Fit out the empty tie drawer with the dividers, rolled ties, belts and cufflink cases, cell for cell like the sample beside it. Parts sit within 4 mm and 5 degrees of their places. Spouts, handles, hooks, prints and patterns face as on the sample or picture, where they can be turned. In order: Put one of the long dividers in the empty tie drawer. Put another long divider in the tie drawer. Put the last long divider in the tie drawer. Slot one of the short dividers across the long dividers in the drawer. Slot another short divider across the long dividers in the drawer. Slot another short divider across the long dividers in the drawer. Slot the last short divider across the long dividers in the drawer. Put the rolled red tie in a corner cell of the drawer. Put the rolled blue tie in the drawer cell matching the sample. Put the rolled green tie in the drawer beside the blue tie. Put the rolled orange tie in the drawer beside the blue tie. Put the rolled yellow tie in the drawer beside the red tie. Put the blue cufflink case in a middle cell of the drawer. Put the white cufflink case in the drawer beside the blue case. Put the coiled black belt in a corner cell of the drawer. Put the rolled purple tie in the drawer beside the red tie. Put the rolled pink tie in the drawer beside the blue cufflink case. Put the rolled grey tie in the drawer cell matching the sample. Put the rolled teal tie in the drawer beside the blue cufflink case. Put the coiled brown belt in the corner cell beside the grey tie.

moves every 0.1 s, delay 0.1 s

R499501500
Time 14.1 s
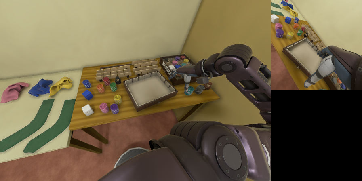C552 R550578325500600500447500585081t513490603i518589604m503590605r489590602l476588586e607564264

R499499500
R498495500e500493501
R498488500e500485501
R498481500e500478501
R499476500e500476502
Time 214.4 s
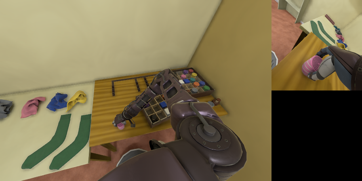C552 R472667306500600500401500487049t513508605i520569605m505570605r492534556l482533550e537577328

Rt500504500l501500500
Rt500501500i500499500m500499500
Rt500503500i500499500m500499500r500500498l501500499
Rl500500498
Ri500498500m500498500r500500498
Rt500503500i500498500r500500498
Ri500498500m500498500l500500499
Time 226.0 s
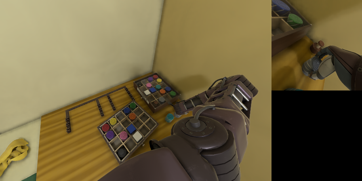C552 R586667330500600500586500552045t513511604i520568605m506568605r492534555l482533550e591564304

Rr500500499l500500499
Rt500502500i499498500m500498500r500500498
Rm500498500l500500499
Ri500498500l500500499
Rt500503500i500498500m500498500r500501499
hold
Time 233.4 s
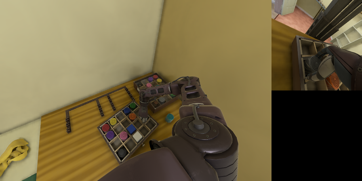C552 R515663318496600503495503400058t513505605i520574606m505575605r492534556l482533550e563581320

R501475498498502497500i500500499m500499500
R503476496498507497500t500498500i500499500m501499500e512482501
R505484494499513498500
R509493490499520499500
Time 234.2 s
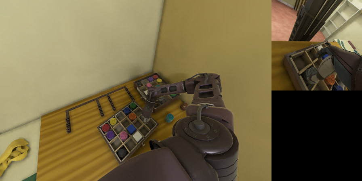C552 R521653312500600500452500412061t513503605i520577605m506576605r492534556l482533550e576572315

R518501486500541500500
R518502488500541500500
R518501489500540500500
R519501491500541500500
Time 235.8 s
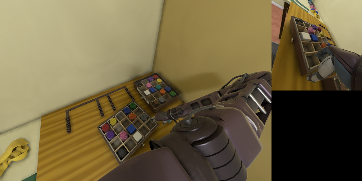C552 R538653305499600500402499517061t513503605i520577605m506576605r492534556l482533550e597555297

R501500499501506499500
R504501499500511499500
R510501500500523499500
R515501500500535500500
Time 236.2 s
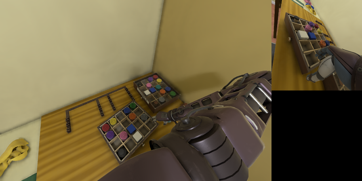C552 R540653305500600500405500530061t513503605i520577605m506576605r492534556l482533550e597555297

R517501501500540500500
R517501503500541500500
R518502505500540499500
R518502507500541499500
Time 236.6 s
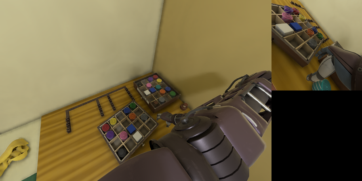C552 R547653306500600500433500574061t513503605i520577605m506576605r492534556l482533550e597554296

R517501508500540499500
R517501510500541499500
R517501512501541499500
R517501514501541500500
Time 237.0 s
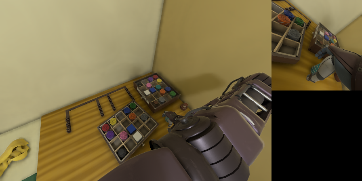C552 R554653309500600499482501598061t513503605i520577605m506576605r492534556l482533550e597556297

R517501515500540500500
R517501515500539499500
R516501516500537499500
R514502515500532499500
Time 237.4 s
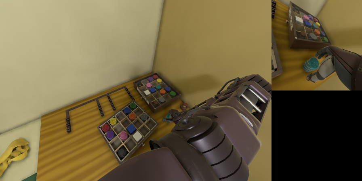C552 R561653315500600500536500593061t513503605i520577605m506576605r492534556l482533550e596559298

R510503512500525499500
R506506509500518499500e498506500
R503511505500511500500e500510497
R502513502500505500500e500508498
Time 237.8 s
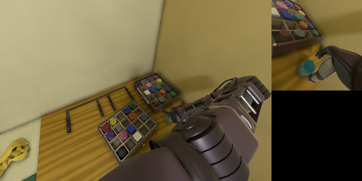C552 R565655319500600500564500577061t513503605i520577605m506576605r492534556l482533550e594561299

R500508501
R499503502501500500500
hold
hold
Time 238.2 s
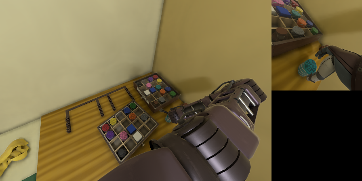C552 R566657320500600500566500575061t513503605i520577605m506576605r492534556l482533550e594565299

hold
R499506500
R499513501
R499520501
R499523501t500505500i500494500m500494500
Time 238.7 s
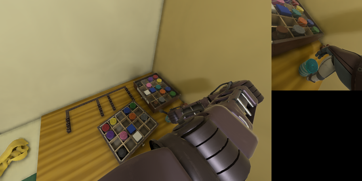C552 R566660320500600500566500576061t513503605i520577605m506576605r492534556l482533550e594566299

R499520500t500501500i500499500m500499500
R499515500t500503500i500498500m500499500r500500498l501500499
Rt500504500i500495500m500495500r500500499l501500500
Ri500495500m500495500r500500501
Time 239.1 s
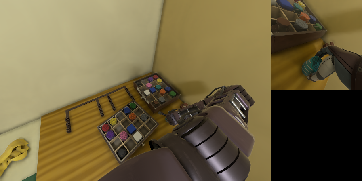C552 R566667320500600500565500576056t513506605i520574605m506574605r492534555l482533549e592572299

R499501500t500504500i500495500m500495500r500500501
Rt500504500i500495500m500495500
Rt500504500
Rt499500500i500499500m499500500
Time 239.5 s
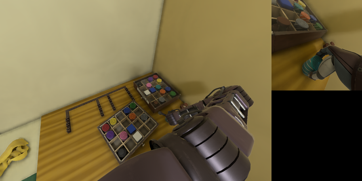C552 R566667320500600500565500576044t513510605i520567605m506567605r492534556l482533550e592573299

Rt500503500i500498500m500499500r500500499
Rr500500498l500500499
Rm500498500l500500498
Rt500503500i500498500m500498500r500500498
Rm500498500
Ri500498500m500498500
Rt500503500i500498500m500498500
R499497499
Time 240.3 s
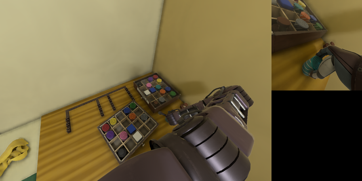C552 R566667320500600500565500576038t513513605i520564605m505564605r492534553l482533548e592573299

R499490500m500498500
R499479500i500498500
R499468500r500500501l500500501
R498460500500498500500
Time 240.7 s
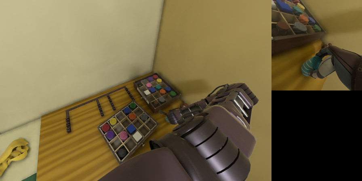C552 R566662320500600500566500576036t513514605i520563606m505563605r492534553l482533548e593570299

R495457499500495500500m500498500
R490463498500490500500i500498500
R485475498500484500500
R479487498500476500500
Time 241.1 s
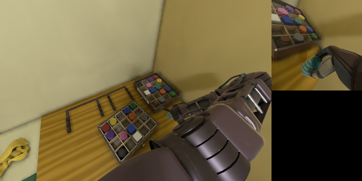C552 R564646320500600500558500581035t513514605i520562606m505562606r492534554l482533549e596556299

R473496497500469500500
R468500495500463500500t500503500
R466502495500460500500
R464501495500459500500
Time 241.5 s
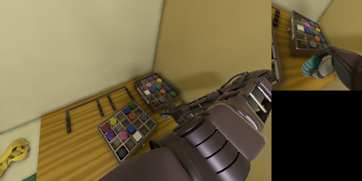C552 R553644319500600500519500598034t513515605i520561606m505562606r492534554l482533549e596554298

R464501495500458500500i499498499m500498499
R464502495500458501500
R465502495500458501500i500498500m500498500
R464502496500459501500
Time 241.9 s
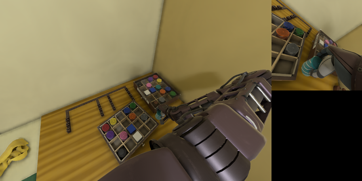C552 R540645317500600500464500593033t513515605i520561605m505561605r492534554l482533549e596555298

R464501496500459500500
R465501496499460500500
R467501496500460500500t500503499r500500501
R468501496500462501500
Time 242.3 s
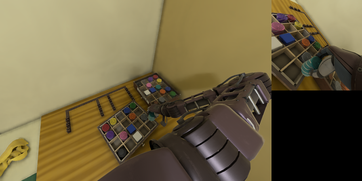C552 R526645315501600500420501560033t513515605i520560606m506560606r492534554l482533549e595557299

R469501497500464501500i500498500
R470501497500466501500
R469502497501465500500e484514517
R467502495501462500500
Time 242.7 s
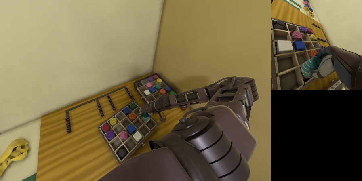C552 R515645314500600500401500517031t513516604i520560606m506560606r492534555l482533549e592564302

R466501495500460500500
R465501494499458500500
R464501494500458500500
R463501495500458501500
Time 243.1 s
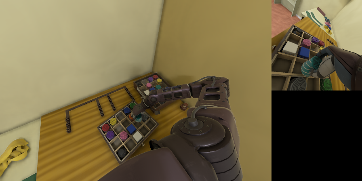C552 R502646312501600500407501463031t513516604i520560606m506560606r492534555l482533549e582572311

R464501495500459500500
R465501495500459500500
R468501495500462500500
R473501496500468500500
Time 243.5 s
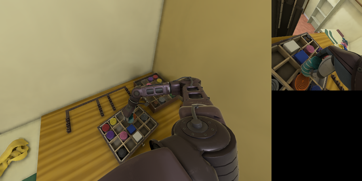C552 R488646310500600500441500420031t513516604i520559606m506560606r492534555l482533549e563581319

R480501496500476500500
R486501497501483500500e475500508
R492501498501491500500
hold
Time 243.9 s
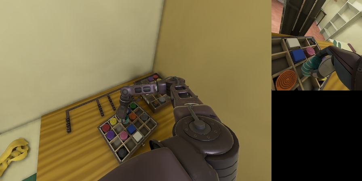C552 R481646309500600500468500405031t513516604i520559606m506560606r492534555l482533549e549584323

hold
R500501499500500500500
hold
hold
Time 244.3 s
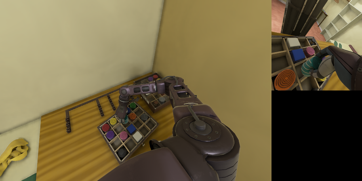C552 R481646309500600500469500405031t513516604i520559606m506560606r492534555l482533549e547584324

R502506498
R503514497
R503524497
R501530498
R500531498
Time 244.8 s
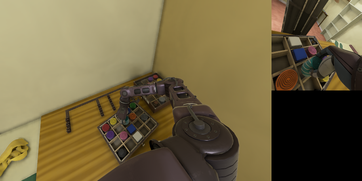C552 R482650309500600500469500405031t513516604i520559606m506560606r492534555l482533549e547586323

R499529499
R499522499
R500516499
R500508499t500498500i500503500m500502500l500500501
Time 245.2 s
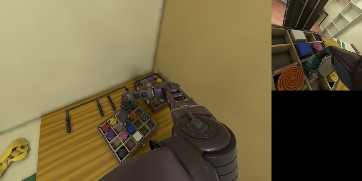C552 R482661309500600500469500405031t513516604i520559606m506560606r492534555l482533549e544592320

R500504499t500492500i500510500m500509500
Rt500489500i500514499m500513499r500500501
Rt500491500m500511499
Rt500493500m500508500
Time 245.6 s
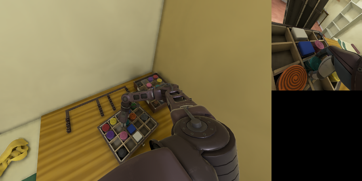C552 R482663309500600500469500405045t512510604i520569606m506567605r492534555l482533550e544593320

Rt500493500m500508501
Rt501492500
Rt501492500
R500499500m499503500
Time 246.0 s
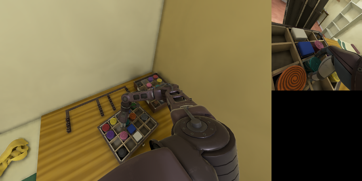C552 R482663309500600500469500405054t512508605i520574605m506575605r492534556l482533550e544593320

R500494501t501491499m499501500
R500483501t501496500m500498500
R499472499t500502500e508482508
R499464499t500511500i499493500m500490500
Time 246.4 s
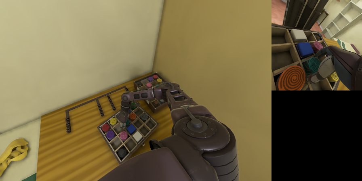C552 R482660309500600500469500405063t513500604i520574605m505577605r492534556l482533550e545591320

R499462498m500495500
R499466499t500505500m500495500
R499475500i500499500
R499486500t500508500i500496500m500494499r500500499
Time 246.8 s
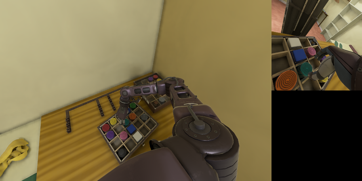C552 R482646309500600500469500405047t513510604i520568605m505570605r492534556l482533550e548584324

R500494499t500502500i500499501m500498500r499500500
Rt500508499i500496500m500496499r500500499
Rt500498500i500501500m500501500r500500501
Rr500500501
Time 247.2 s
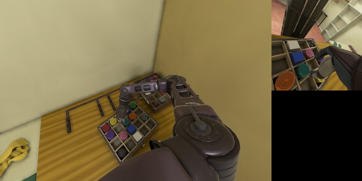C552 R482642309500600500469500405037t513515604i520565605m505565605r492534555l482533550e549583324

Rr500500501
R498501499r500500499
R496501498500501501500r500500499
R493500498500503502500
R490500497499505503500e503508496
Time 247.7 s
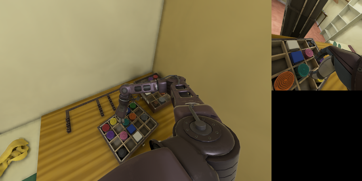C552 R481642308499600500468500405042t513512605i520566605m505567605r492534555l482533550e549583324

R488499497498507504500e504513493
R486499497498509505500e505517490
R484497499498512506500e506517488
R484497500498515506500e507520486
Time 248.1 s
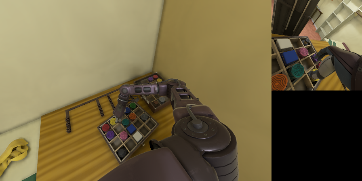C552 R476641308494600498459496409042t513512605i520566605m505567605r492534555l482533550e549587322

R485497503497517507500e509522483
R487497507496520507500e510524480
R491497512495523507500e512524476
R497498516495526506500e515524473
